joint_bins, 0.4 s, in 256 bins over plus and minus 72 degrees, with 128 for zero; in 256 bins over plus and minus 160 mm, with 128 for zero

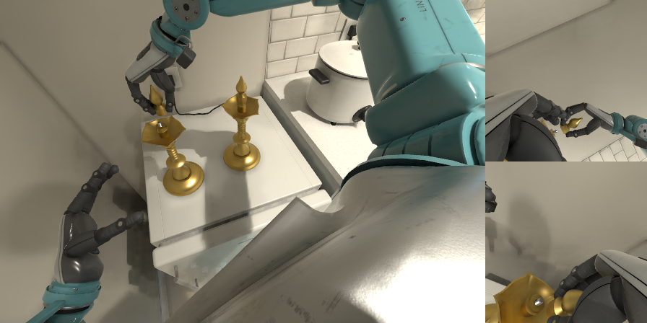R joints 121 49 -114 106 100 -46 7, 503 -160 276, 1 -1 -100, 68 74 0, 20, tips 15 28 124, 24 62 125, 7 63 126. L joints -5 20 -29 130 86 -14 34, 347 -6 279, 0 -94 35, -100 0 0, 96, tips 15 12 123, 21 -106 124, 4 -106 125. Torso joints 365. Base. Head -43 53. Camera 104 -50 562, 44 -40 -80, -68 -74 0

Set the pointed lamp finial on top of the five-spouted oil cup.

128 126 129 131 126 129 131 12 128 128 128 128 128 128 128 128 128 128 128 128 128 128 128 128 255 128 128 128 128 128 128 128 128 128 128 128 128 128 128 128
